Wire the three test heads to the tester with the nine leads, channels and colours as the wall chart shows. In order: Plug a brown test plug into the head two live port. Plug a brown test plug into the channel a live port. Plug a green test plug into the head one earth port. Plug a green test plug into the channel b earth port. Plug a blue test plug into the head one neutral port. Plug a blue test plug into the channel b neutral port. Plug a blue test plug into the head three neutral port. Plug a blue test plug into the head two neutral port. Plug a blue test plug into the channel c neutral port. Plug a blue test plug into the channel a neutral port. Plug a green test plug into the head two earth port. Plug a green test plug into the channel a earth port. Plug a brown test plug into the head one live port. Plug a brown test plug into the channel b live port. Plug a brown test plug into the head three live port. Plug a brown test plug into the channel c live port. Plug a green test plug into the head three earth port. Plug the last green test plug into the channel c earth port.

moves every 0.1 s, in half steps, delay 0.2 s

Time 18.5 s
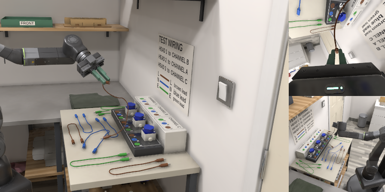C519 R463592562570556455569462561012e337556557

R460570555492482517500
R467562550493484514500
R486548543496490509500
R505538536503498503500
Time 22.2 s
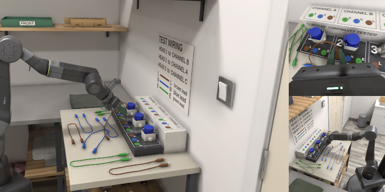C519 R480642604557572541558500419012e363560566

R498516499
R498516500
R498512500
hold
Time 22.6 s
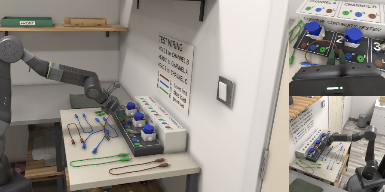C519 R479646604557572540558499419012e364560567

hold
hold
hold
R498518500499500502500
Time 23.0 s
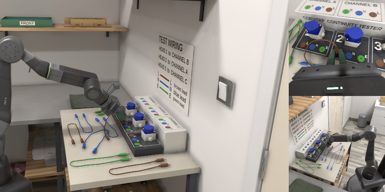C519 R479647604557572540558499419012e365560567

R499532502497500505500
R499534502
hold
hold
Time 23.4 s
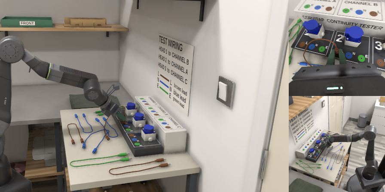C519 R479648604557572540558499419013e365560567

R500518502
hold
R500510502
R500504502
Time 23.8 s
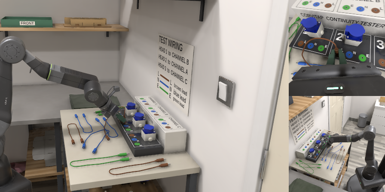C519 R479650604556572540558500419012e366561568

R500502502499500504512
R500500502499500502500
hold
hold
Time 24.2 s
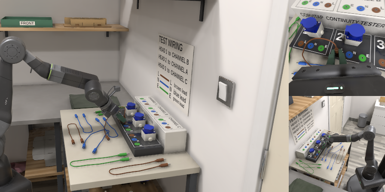C519 R479650604555573540558500419012e366561567

R498500500
hold
R490492494
R478476485
R465462478498498499503
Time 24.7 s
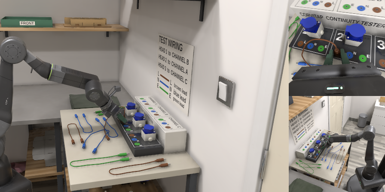C519 R479650604555574539558500419024e367561568

R458454472491492498500
R457452470478482495500
R462456472463470493500
R467460475447458493500
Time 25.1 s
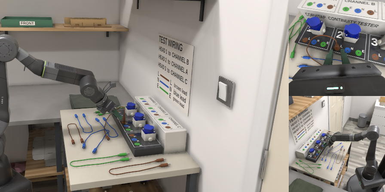C519 R473643599555574539560497420027e358559564

R468456473432448492500
R471462466423444497500
R478474456416446503500
R485496450412450512500
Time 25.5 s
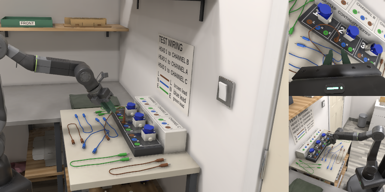C519 R465634593549584524580468449027e350557562

R488516452413452522500
R492534459416458527500
R495544472423464532500
R498546486436470531500
